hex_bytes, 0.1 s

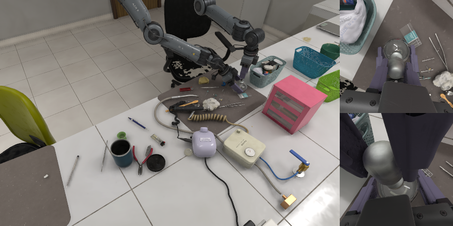R 396 782 935, 74 64 -22, -29 0 -96, 79. L 394 696 936, 0 100 0, -52 0 -86, 34. Base. Camera 1593, 0 73 68, 100 1 0

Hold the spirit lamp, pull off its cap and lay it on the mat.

8008008008008008004358028017F8800800800FFE800800800
